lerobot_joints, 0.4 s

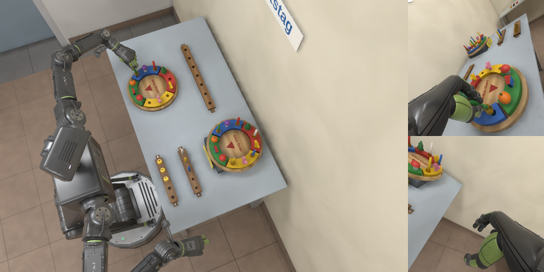R joints 59 111 -64 132 69 -48 44, 350 -430 235, 5 -1 -100, 99 -15 5, 60, tips 15 9 125, 24 84 126, 6 84 125, -10 40 66, -21 39 60. L joints 45 88 -72 58 159 -71 -107, 366 577 121, 18 -18 -97, -59 76 -25, 2, tips 16 -37 124, 23 -51 125, 6 -56 125, -11 -43 56, -22 -41 51. Torso joints 454. Base. Camera 347 -509 1712, 14 33 -93, 93 -37 1
{"right_j1.pos": 58.9, "right_j2.pos": 111.2, "right_j3.pos": -63.7, "right_j4.pos": 132.0, "right_j5.pos": 69.1, "right_j6.pos": -48.4, "right_j7.pos": 43.9, "right_grip.pos": 62, "right_thumb_x.pos": 14.8, "right_thumb_y.pos": 9.4, "right_thumb_z.pos": 124.5, "right_index_x.pos": 24.0, "right_index_y.pos": 84.5, "right_index_z.pos": 125.8, "right_middle_x.pos": 6.1, "right_middle_y.pos": 84.2, "right_middle_z.pos": 125.2, "right_ring_x.pos": -10.2, "right_ring_y.pos": 39.8, "right_ring_z.pos": 65.7, "right_little_x.pos": -21.2, "right_little_y.pos": 38.8, "right_little_z.pos": 59.9, "left_j1.pos": 45.2, "left_j2.pos": 88.1, "left_j3.pos": -72.0, "left_j4.pos": 57.9, "left_j5.pos": 159.1, "left_j6.pos": -71.0, "left_j7.pos": -107.2, "left_grip.pos": 2, "left_thumb_x.pos": 15.6, "left_thumb_y.pos": -36.7, "left_thumb_z.pos": 124.4, "left_index_x.pos": 23.4, "left_index_y.pos": -51.2, "left_index_z.pos": 124.8, "left_middle_x.pos": 5.6, "left_middle_y.pos": -56.1, "left_middle_z.pos": 124.9, "left_ring_x.pos": -10.6, "left_ring_y.pos": -42.7, "left_ring_z.pos": 56.0, "left_little_x.pos": -21.8, "left_little_y.pos": -41.4, "left_little_z.pos": 51.3, "t1.pos": 454.1, "forward.pos": 0.0, "left.pos": 0.0, "turn_left.pos": 0.0}

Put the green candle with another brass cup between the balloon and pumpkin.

{"right_j1.pos": 58.9, "right_j2.pos": 111.2, "right_j3.pos": -63.7, "right_j4.pos": 132.0, "right_j5.pos": 69.2, "right_j6.pos": -48.4, "right_j7.pos": 43.8, "right_grip.pos": 63, "right_thumb_x.pos": 14.9, "right_thumb_y.pos": 9.4, "right_thumb_z.pos": 124.5, "right_index_x.pos": 24.0, "right_index_y.pos": 84.6, "right_index_z.pos": 125.8, "right_middle_x.pos": 6.0, "right_middle_y.pos": 84.9, "right_middle_z.pos": 125.3, "right_ring_x.pos": -10.2, "right_ring_y.pos": 39.9, "right_ring_z.pos": 65.0, "right_little_x.pos": -20.9, "right_little_y.pos": 38.7, "right_little_z.pos": 59.9, "left_j1.pos": 44.0, "left_j2.pos": 86.7, "left_j3.pos": -72.5, "left_j4.pos": 55.3, "left_j5.pos": 161.5, "left_j6.pos": -72.3, "left_j7.pos": -109.2, "left_grip.pos": 0, "left_thumb_x.pos": 13.8, "left_thumb_y.pos": -45.3, "left_thumb_z.pos": 121.7, "left_index_x.pos": 23.5, "left_index_y.pos": -50.1, "left_index_z.pos": 124.6, "left_middle_x.pos": 5.6, "left_middle_y.pos": -46.9, "left_middle_z.pos": 120.3, "left_ring_x.pos": -10.3, "left_ring_y.pos": -43.0, "left_ring_z.pos": 56.0, "left_little_x.pos": -21.3, "left_little_y.pos": -41.5, "left_little_z.pos": 52.1, "t1.pos": 454.1, "forward.pos": 0.0, "left.pos": 0.0, "turn_left.pos": 0.0}
